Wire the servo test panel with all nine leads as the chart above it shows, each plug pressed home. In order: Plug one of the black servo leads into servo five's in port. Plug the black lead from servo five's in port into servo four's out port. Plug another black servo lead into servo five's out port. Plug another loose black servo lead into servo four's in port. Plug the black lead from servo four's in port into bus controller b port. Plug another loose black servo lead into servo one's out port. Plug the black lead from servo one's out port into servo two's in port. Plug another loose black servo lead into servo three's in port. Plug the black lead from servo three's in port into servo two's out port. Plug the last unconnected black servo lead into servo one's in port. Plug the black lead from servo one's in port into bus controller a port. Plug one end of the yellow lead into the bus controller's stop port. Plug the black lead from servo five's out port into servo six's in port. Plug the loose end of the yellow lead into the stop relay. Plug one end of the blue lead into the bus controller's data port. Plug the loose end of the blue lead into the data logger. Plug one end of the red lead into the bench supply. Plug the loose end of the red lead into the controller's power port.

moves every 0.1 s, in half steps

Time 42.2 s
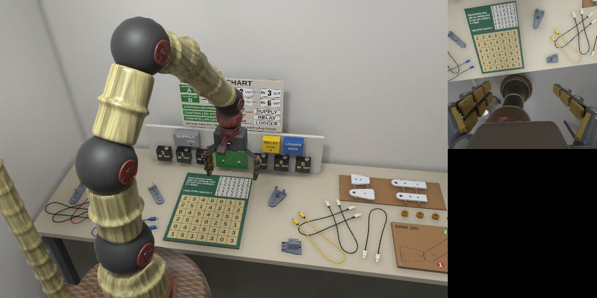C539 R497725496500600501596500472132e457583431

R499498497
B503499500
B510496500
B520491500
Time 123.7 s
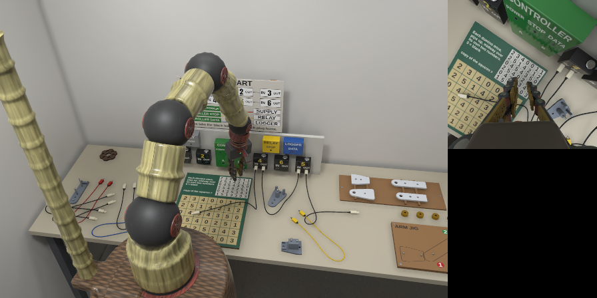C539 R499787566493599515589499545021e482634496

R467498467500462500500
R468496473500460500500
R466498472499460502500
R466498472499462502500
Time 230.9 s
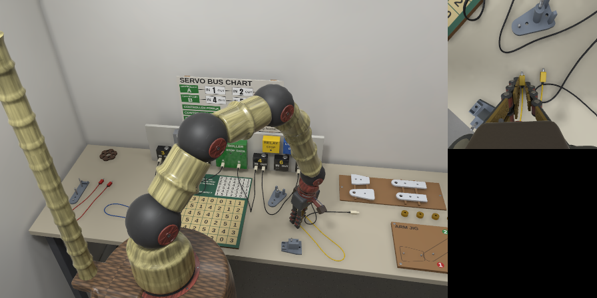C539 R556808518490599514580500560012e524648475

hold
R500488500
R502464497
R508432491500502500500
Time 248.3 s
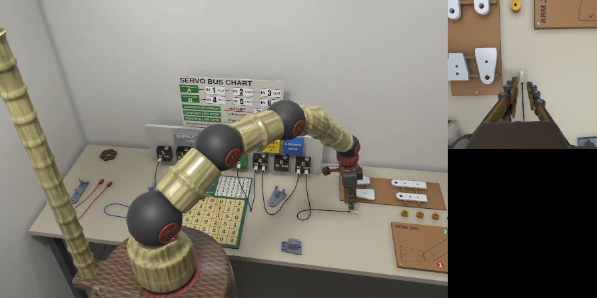C539 R607798530517598498483501401021e532663480

R497532501
R496540499500502500500
R497530501
R498518499
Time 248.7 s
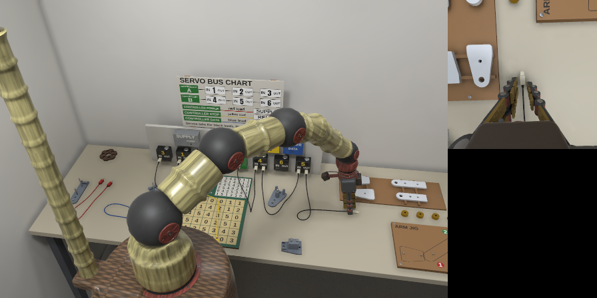C539 R607807531517599497482500402021e533670480

R497510498
hold
R497502498
hold
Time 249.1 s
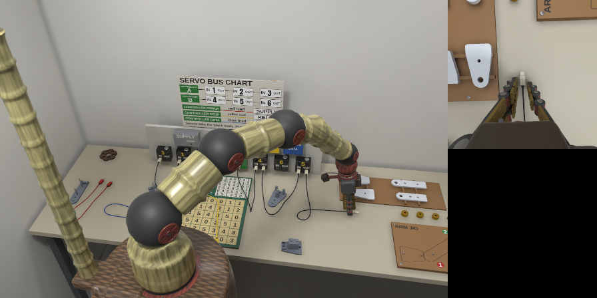C539 R607807531517598498482501402021e533671480

hold
R498502496498500499479
hold
hold
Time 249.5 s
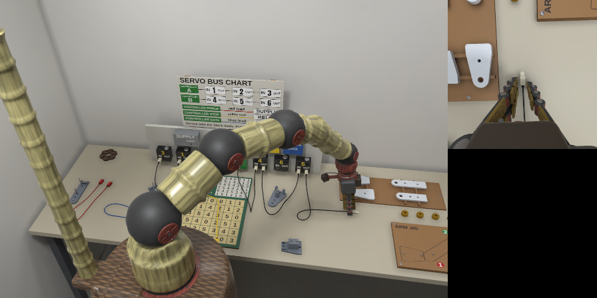C539 R607807531517598498482501402021e533671481

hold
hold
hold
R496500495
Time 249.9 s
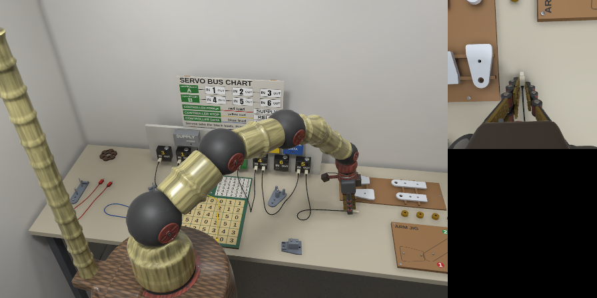C539 R608807531518598498482501402012e533671481

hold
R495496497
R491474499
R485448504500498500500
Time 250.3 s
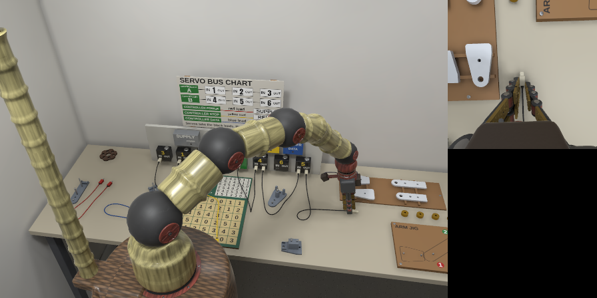C539 R607807530517598497482500402012e532670481

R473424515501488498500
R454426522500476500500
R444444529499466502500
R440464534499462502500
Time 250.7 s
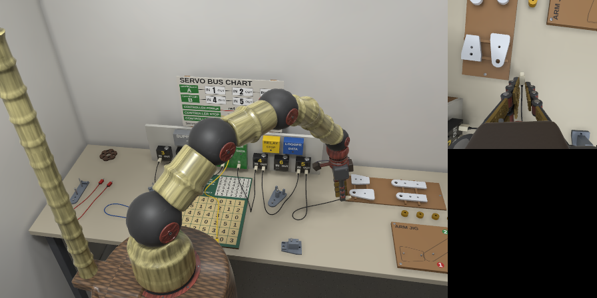C539 R598792536518598501501501400011e527655482

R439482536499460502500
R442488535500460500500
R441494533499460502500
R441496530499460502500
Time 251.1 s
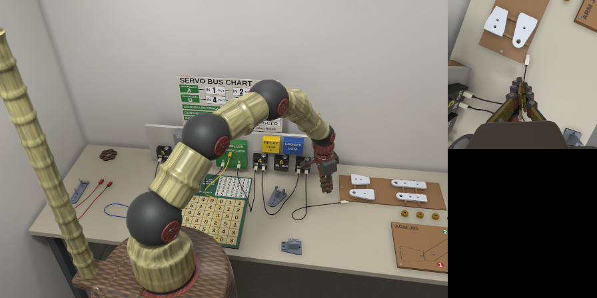C539 R587791543518598505526500403000e521650485

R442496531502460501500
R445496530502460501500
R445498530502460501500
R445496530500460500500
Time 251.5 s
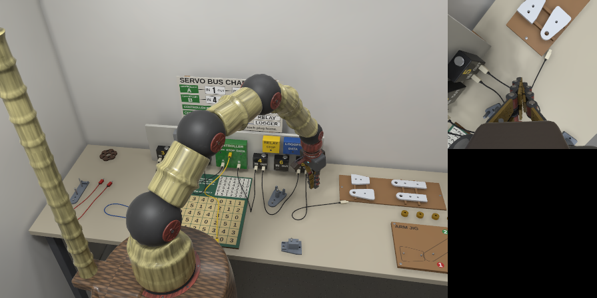C539 R575791551515598510556500417000e516647487

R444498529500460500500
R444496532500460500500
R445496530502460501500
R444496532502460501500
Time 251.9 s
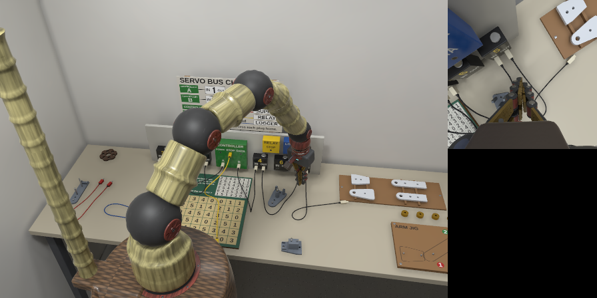C539 R563791557512598514577500436000e512646490

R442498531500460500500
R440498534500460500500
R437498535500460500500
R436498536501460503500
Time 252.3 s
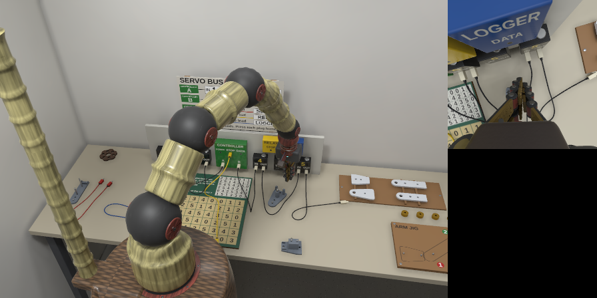C539 R551792565508598517592499461000e506645494

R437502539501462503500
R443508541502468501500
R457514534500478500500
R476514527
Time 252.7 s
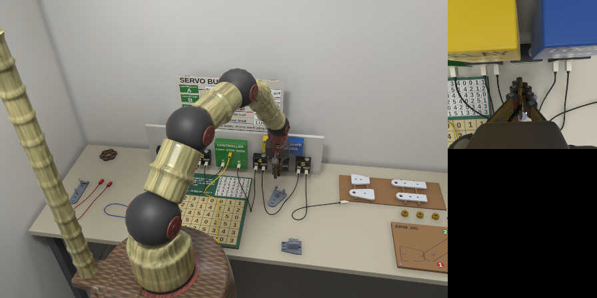C539 R541794573504598517598500480000e502648498

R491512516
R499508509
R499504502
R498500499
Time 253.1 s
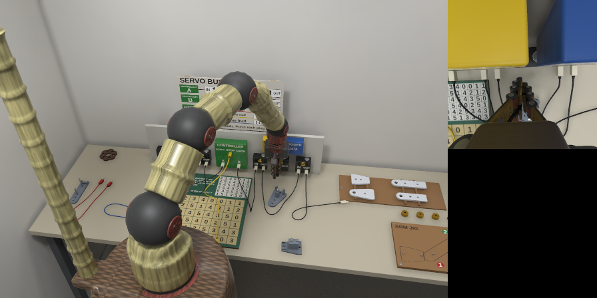C539 R541797575503598517598500480000e501651500

hold
hold
R513478487501500498514
R532462478500502500513
R550458469499516502500
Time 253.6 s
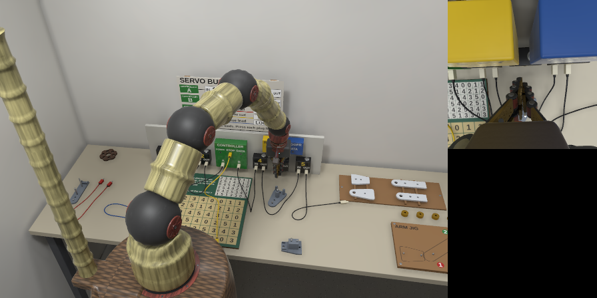C539 R543794574504598518598499480000e503648498

R558470462496530502500
R559482463494538501500
R557490466494540501500
R551496467494540501500
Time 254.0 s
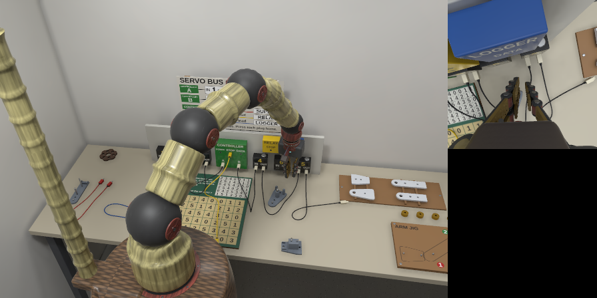C539 R556789566506599514590501457013e508647494

R549494468494540501500
R546494468496538502500
R545496470496538502500
R545496470495540504500
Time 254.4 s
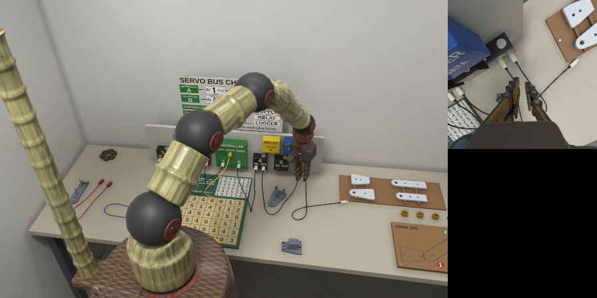C539 R566789559507599509574501433013e513649492

R544496472495540504500
R545496470496540502500
R545496470498540503500
R545496470498540503500
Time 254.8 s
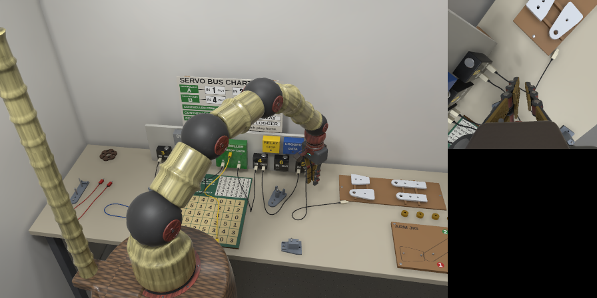C539 R576789554506600504552501415013e519652490

R546502468498538503500
R548506470498538503500
R549508468498540503500
R546518468499538504500
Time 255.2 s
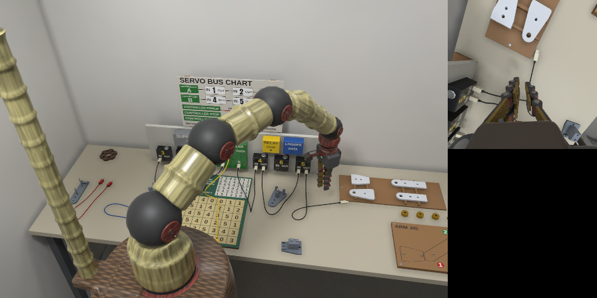C539 R587791547503600501526500403013e525658487

R545526470499534504500
R533530477501524503500
R522526486500514500500
R511516491
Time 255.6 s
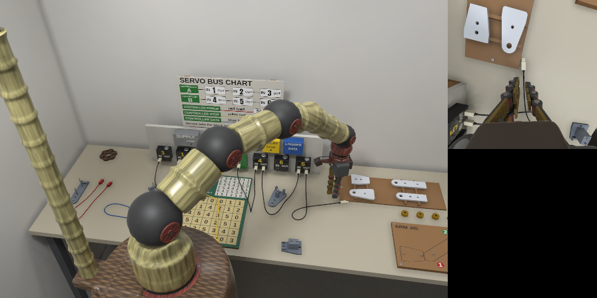C539 R595797543500600501508501400013e530666485

R506510492
hold
R499496497500500500500
hold
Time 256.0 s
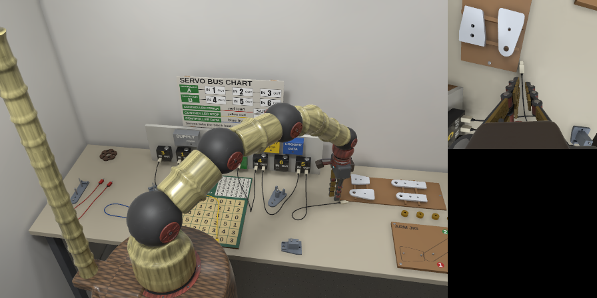C539 R596799542500600500507500400013e531668484

hold
R496516499
R494532501
R494540501
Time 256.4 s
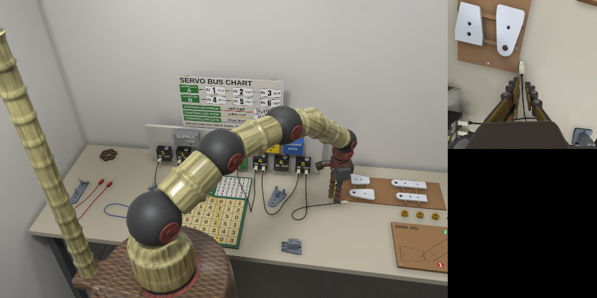C539 R595803542500600500507500400013e531672485

R499528502
R497518498501502498500
R497510498
R498500499
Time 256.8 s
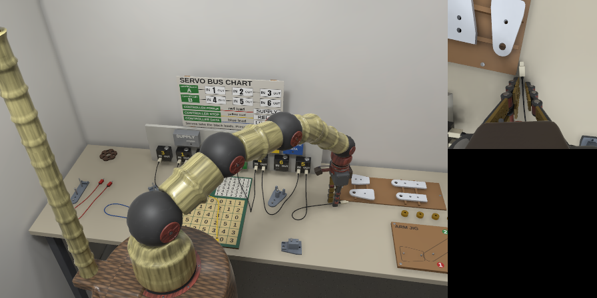C539 R595808542500600500506500400013e531676485

R498498499
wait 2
R497498498500500500494
R497498498500500500494
R497498498500500500494
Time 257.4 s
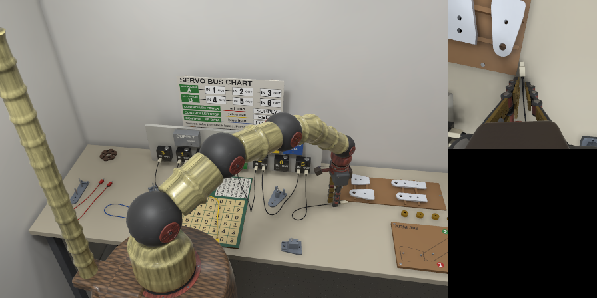C539 R596808543500600501506501400013e531677485

hold
R497498498500500500489
hold
hold
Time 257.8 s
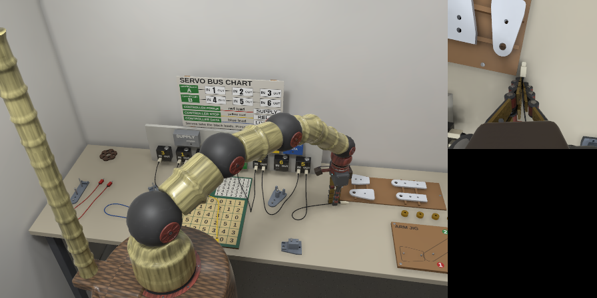C539 R595809543500600501506501400003e531677485

hold
hold
hold
R489476498
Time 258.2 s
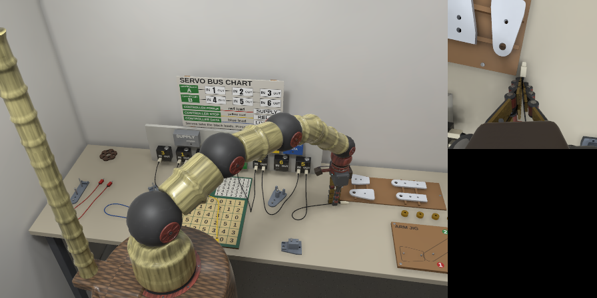C539 R595809542500600500506500400002e531677485

R478458497
R461462497
R447488493
R457514495
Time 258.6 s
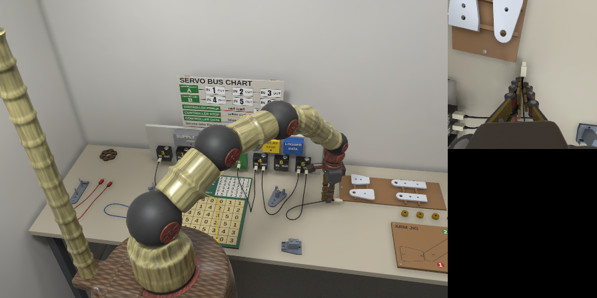C539 R587804542501600501506501400002e528667486

R477522499
R488522499
R494514498
hold
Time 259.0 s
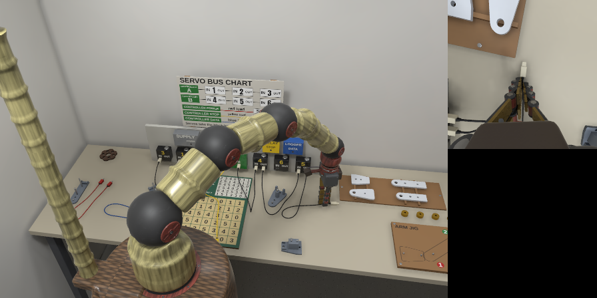C539 R586809542500600500506500400002e528669486

R495498497
hold
hold
hold
R498496499500498500518
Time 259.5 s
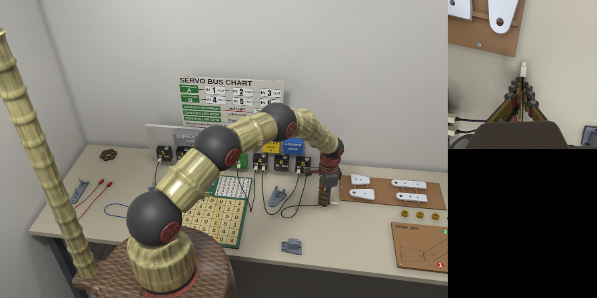C539 R585809542500600500506500400002e528670486

hold
hold
hold
hold
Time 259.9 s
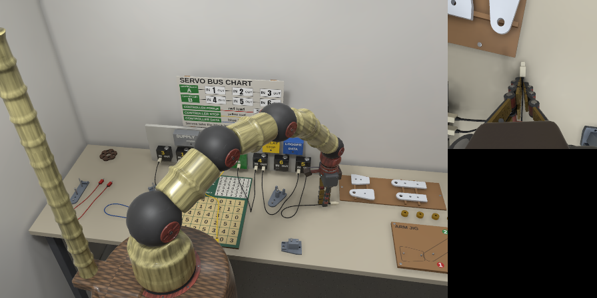C539 R586809542500600500507500400006e528670487

R497498498
hold
hold
R497496498
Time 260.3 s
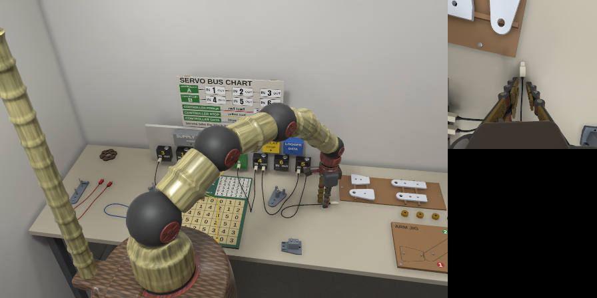C539 R586808542500600501507501400020e528669487

R497480498501500498500
R499462497501500496500
R506448499500500486500
R511452498500500478500
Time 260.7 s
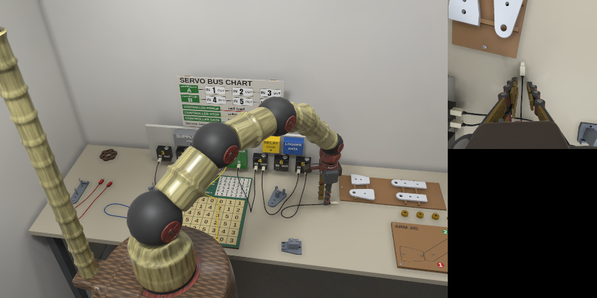C539 R586803542505600501507500400021e526663486

R516466499502500479500
R518482498501500484500
R517492497500500490500
R511496498500500493500
